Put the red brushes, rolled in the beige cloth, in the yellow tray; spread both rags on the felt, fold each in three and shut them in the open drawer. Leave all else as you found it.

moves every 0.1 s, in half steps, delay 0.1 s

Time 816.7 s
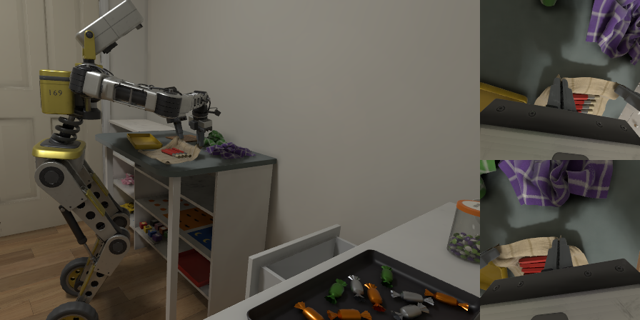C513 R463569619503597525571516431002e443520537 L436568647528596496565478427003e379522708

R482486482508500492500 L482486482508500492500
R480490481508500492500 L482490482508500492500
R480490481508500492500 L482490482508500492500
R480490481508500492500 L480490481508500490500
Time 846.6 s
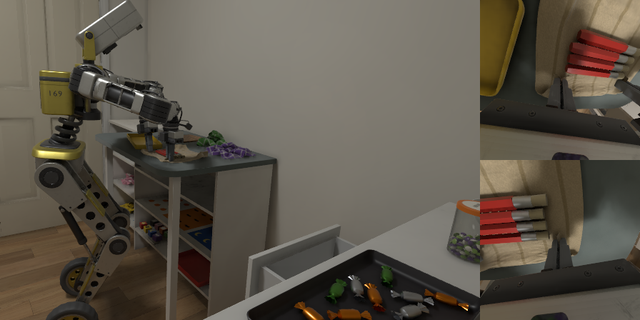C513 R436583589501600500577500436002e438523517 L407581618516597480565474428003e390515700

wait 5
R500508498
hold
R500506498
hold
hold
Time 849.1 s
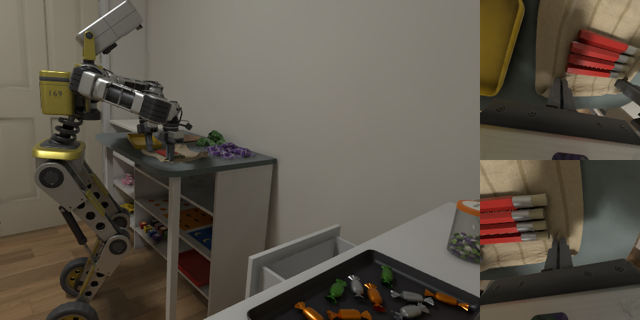C513 R436583589501600500577500436002e438523517 L407581618516597480565474428003e390515700

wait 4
R500508498
hold
hold
R495492495505508507500 L498490500505500503500
R492476492512514513500 L495478497509498506500e518476485
R492464490513518513500 L493470494508498508500e519472480
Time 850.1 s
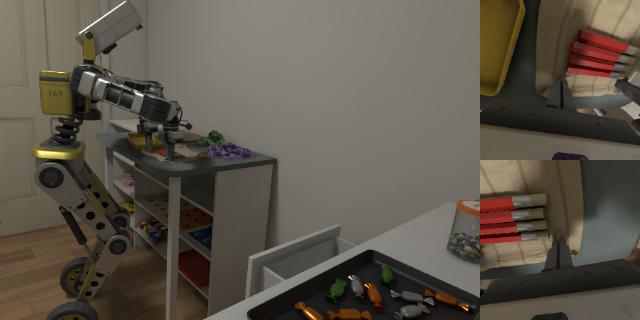C513 R435582589499600501576502434002e437523516 L407580618515597481565476428003e391515699

R493462492512516513500 L494470499508498508500e516472483
R503464503508510508500 L505470507
R515466514 L515468514
R520468519 L520468519
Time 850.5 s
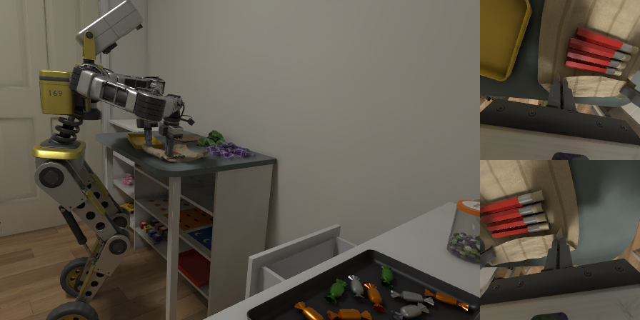C513 R434574588491599511567514427002e435520510 L406574618511598486567483428003e393509696

R520472519 L522472519
R524484520 L524484522
R526496522 L524498522
R526504522 L526504522
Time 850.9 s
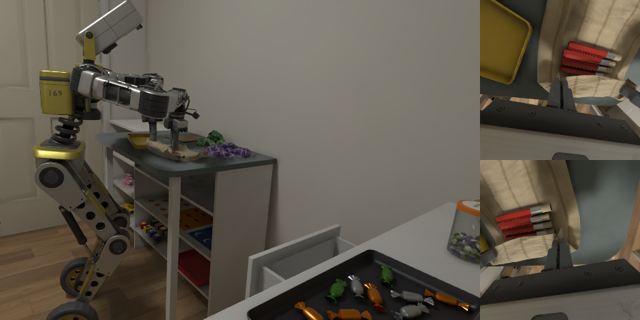C513 R439569592491599511567514427002e437518514 L411568622511598486567483428003e391506700

R524504522 L524504522
R524504522 L523504524
R524504522 L523504524
R520508519 L522508519
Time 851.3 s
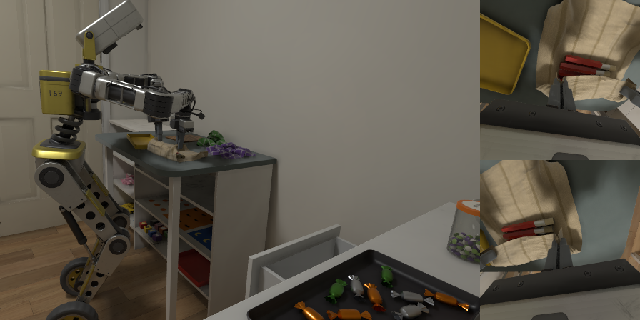C513 R444569597491599511567514427002e439519519 L416569627511598486567483428003e388506702

R517514516 L517514516
R515516514 L515516516
R515516514 L515516516
R515516516 L515514514
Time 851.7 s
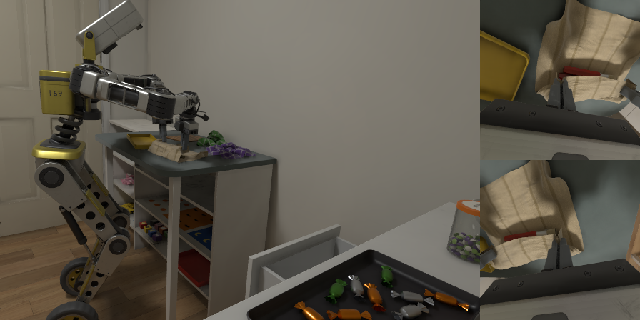C513 R448572600491599511567514427002e440520524 L420571630511598486567483428003e386508704

R515516514 L513514513
R510508508 L508510510
R503502503
R500500500 L500500500
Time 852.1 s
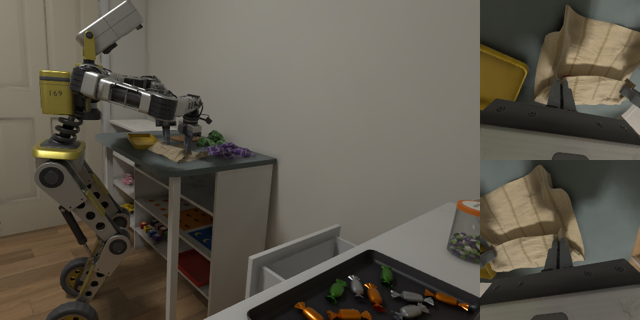C513 R451575603491599511567514427002e441521527 L423574633511598486567483428003e385509705

hold
L502500500
R508504502502500500500 L505504507
R516508503503502503500 L510510512502500500500
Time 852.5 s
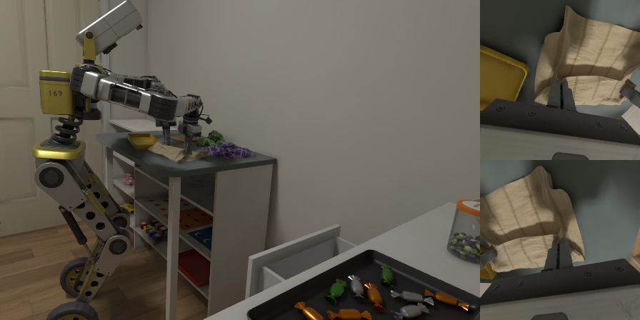C513 R451575603491599511567514427002e441521527 L423574633511598486567483428002e385509705

R519510506 L513514515e497500503
R520510504502502502500 L511516515e497496503
R514514501 L506518511e497500503
R511520498 L502520509e498512502
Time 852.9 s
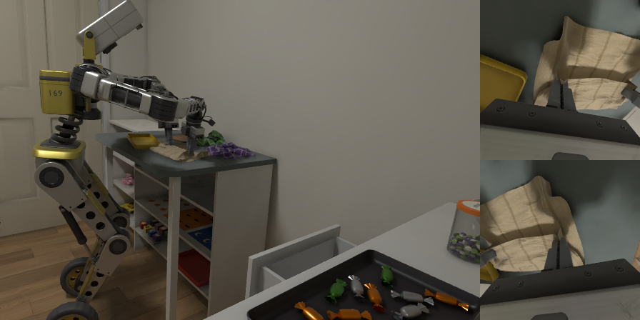C513 R454577605489598513566517427002e441522528 L425576636511598487567483428003e385509705

R509522496 L499522504502500500500e500516498
R507520495 L497522503e500508500
R502514492 L492516500
R498506489 L488508497
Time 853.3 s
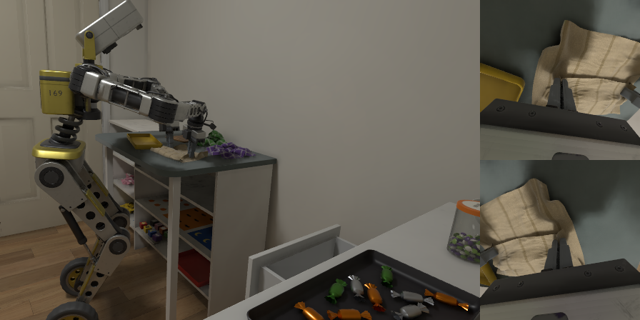C513 R454580605488598514566518427002e441524528 L426580636512598487567482428003e385511705

R497502485498500498500 L485504493
R495502485 L485502493
R495502485 L485502495
R493502484 L485502495
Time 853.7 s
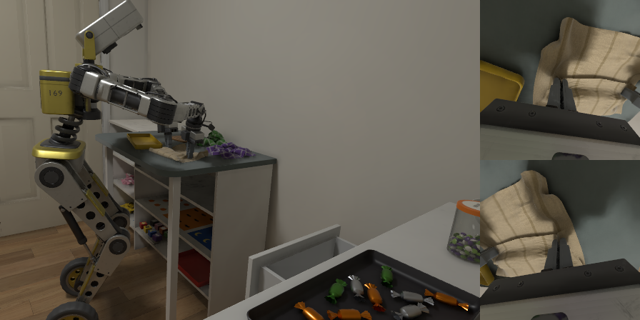C513 R453581604488598514566518428002e440524526 L425581635512598487567482428003e386512704

R493504484 L485504495
R493504484 L483504492
R495504485 L483502492
R495504485 L485502495
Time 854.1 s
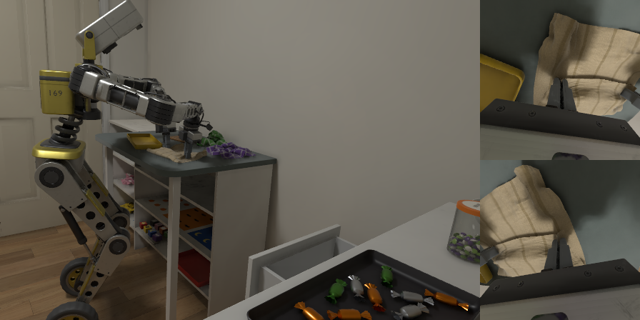C513 R451581602488598514566518428002e439524524 L423581633512598487567482428003e386512704

Re500492492
L492504500
hold
R503502495
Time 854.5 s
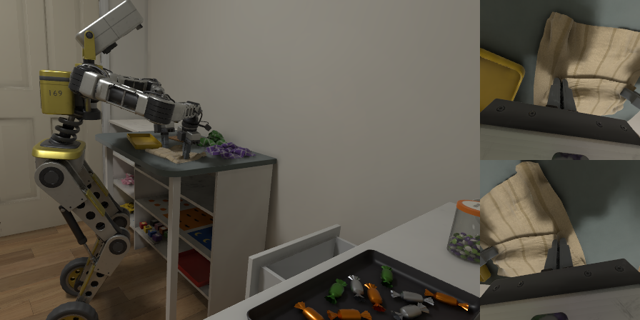C513 R450581601488598514566518428002e439524523 L422581632512598487567482428003e386512704

hold
R500502492 L492502500
R498502489 L488502497
R497502487 L487504495
R497502487 L487504495
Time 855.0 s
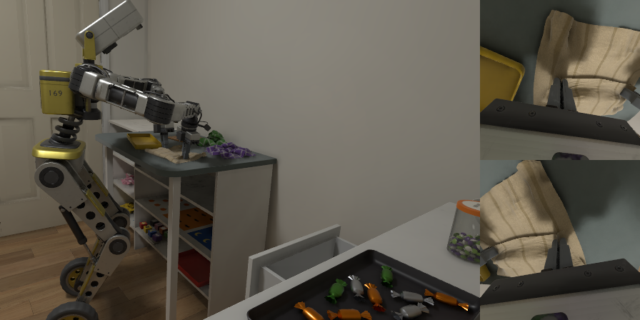C513 R449581600488598514566518427002e439524522 L421581631512598487567482428003e386512703

R497504487 L487504495
R496504489 L487504495
R494504489 L485504495
R494502489 L485504495
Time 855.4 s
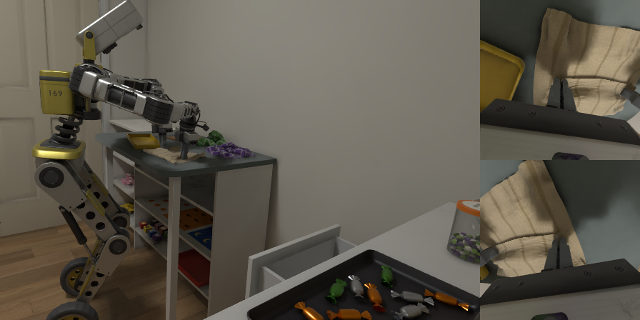C513 R447581599488598514566518427002e439524520 L420581630512598487567482428003e387513703

R494502489 L487504495
R495504487 L487504495
R495504487 L487504495
R496504489 L487504495
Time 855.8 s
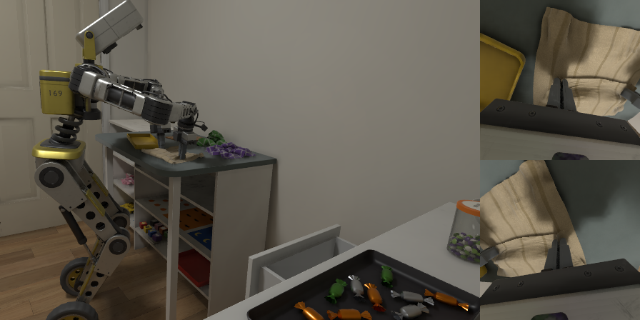C513 R446581597489598514566518427002e438524519 L418581628512598487567482428003e388513702

R498504491
hold
hold
hold
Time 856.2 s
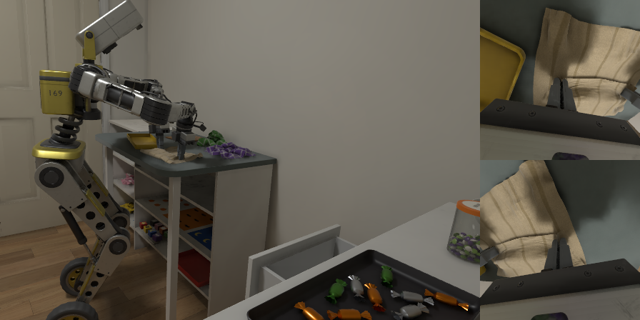C513 R445581596489598514566518427002e438524518 L417581627512598487567482428003e388514702

R503492497 L496492501
R503484497 L496482501501502504500
R502478498 L498478502
R502478498 L498478502502502502500
R499484494 L494486499
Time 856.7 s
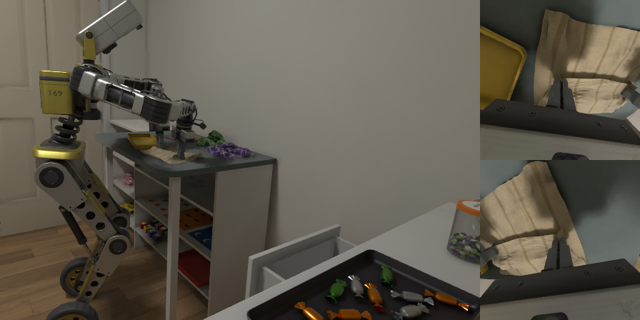C513 R445579596489598514566518427002e438523518 L417579627511599487567483428003e388512702

R494492490498500500500 L489494494
R490498488 L486498491
R490500488 L486500491
R490500488 L486500491
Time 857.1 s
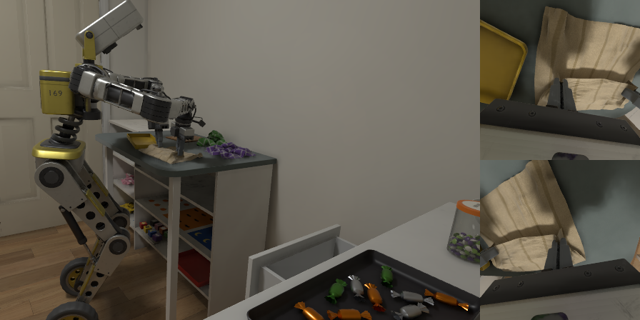C513 R443577595488598513566518427002e438522517 L415576626511599487566483427003e389511701

R490498488 L486500491
R490498488 L486500491e505496495
R490500488498500500520 L486500491500500502520e505496495
Le503498497
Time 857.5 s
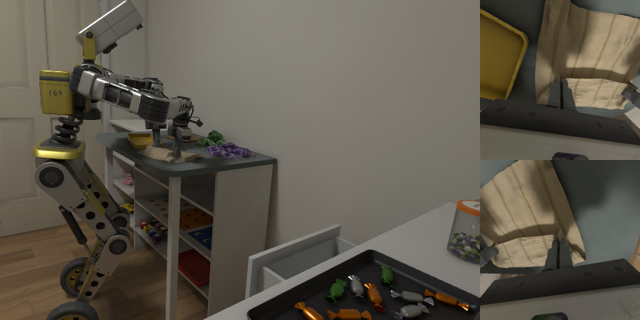C513 R441576593488598513566518427002e437521514 L413576624511599487567483427003e390511700

hold
hold
R500496500 L500498500
R502480502 L502480502
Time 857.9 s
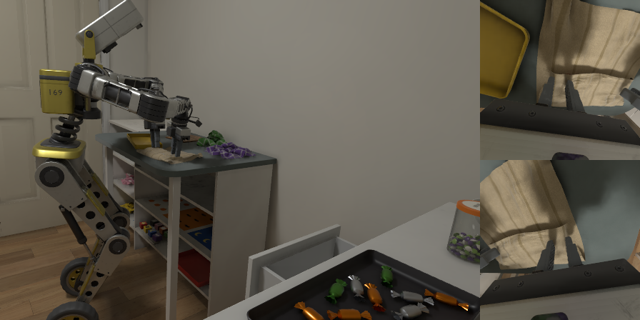C513 R440576592489599512566517427022e436521514 L412576623510599487567484427023e390511700

R503460505500500500504 L505460505500502500504
R505452507 L505452505
R510452510500500500506 L508452508502500500510
R533458526497500497500 L527458528503498503500
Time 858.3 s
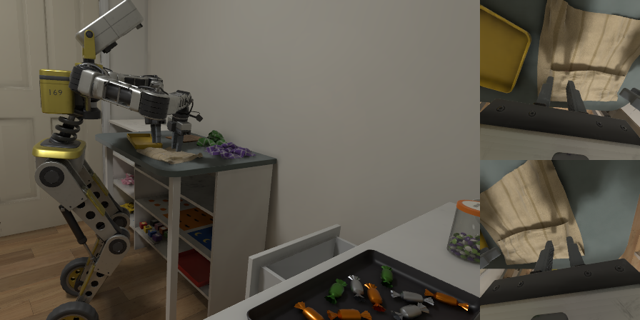C513 R441570593489599512566517427026e437519515 L413570624510599487566484427027e389507701

R558466542495500495506 L548466552505498505506
R570470552493498494500 L558470564507500506500
R573470551493498494506 L558470564509500506506
R573468551493500492500 L556468563507500506500e490476506
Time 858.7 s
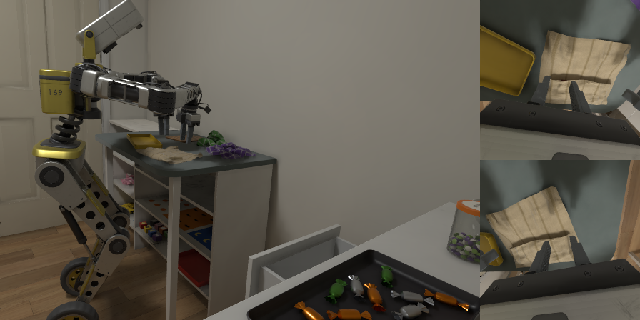C513 R451562601491599509567513427038e442515525 L421562633507599490567488427039e386503704

R568472546493500492500e513470570 L552470561507500506500
R541482529495500495500 L533482538
R514494509 L512494513
hold
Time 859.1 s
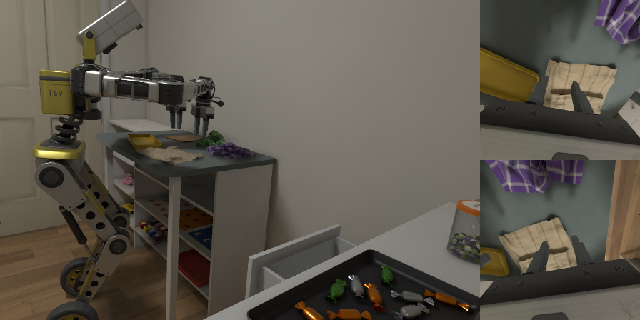C513 R464556610495600504568507427044e444510539 L431556645503600495567494426045e385499705

hold
hold
R500500500
R503510503498498498500 L500522498502498500500
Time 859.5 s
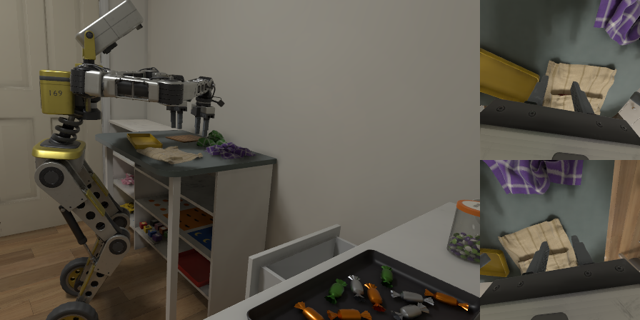C513 R464556610496600504568506427044e444510539 L431556645503600495567494426045e385499705

R507528508497492495500 L502558498503496503500
R510542512495488495497 L502586498505496505497
R512546513495488495500 L500594498507498504500
R508534510495490495500 L500572498506498501500
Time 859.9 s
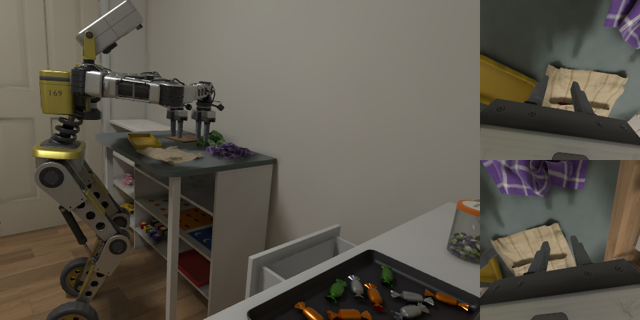C513 R466562611498600502572502431041e444511542 L431569645501600498569498428042e387504703

R503518505 L500534500
hold
L500500500500500500500
L500500500
hold
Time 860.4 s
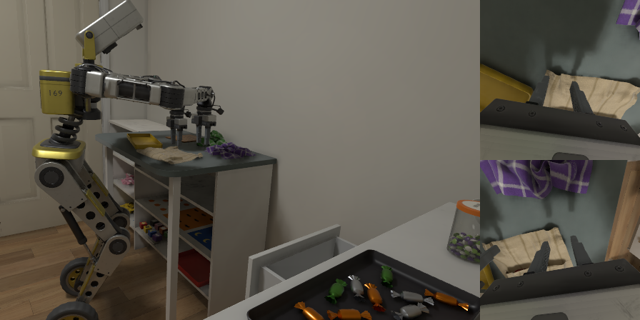C513 R467566612500600500574500433041e444513544 L431576645501600500570500428042e389509702

hold
L500508500
L498518500500502502500e503504497
L498528500e503508497
L500528500500500500500e503508497
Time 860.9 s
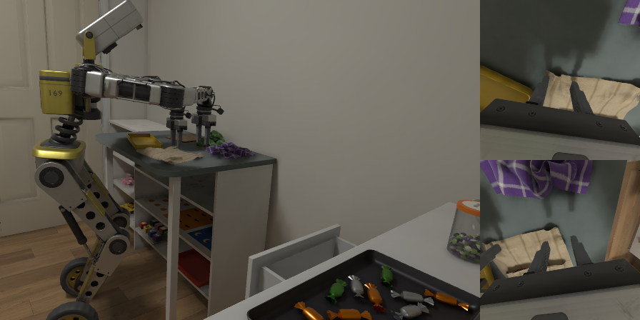C513 R467566612500600500574500433041e444513544 L431578645500600500569500428042e389509701

L500520500
hold
L500500500
hold
